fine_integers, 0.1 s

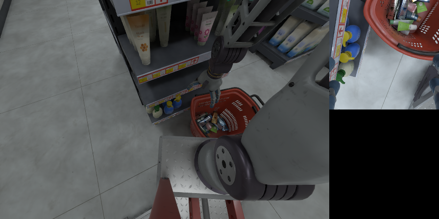R 635 16 635, 4 0 -100, -68 -73 -3, 126, tips 18 -73 147, 18 73 147, -18 73 147, -18 -73 147. Base. Camera 308 193 1104, 44 2 -90, 5 -100 0
63489,1573,63530,-29109,11394,-581,12610,1842,-7331,14672,1842,7335,14676,-1842,7334,14676,-1842,-7333,14677,0,0,0

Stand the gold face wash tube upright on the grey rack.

64473,530,62229,-29819,9764,237,11599,1842,-6431,14672,1842,6435,14676,-1842,6434,14676,-1842,-6433,14677,2,-14,0
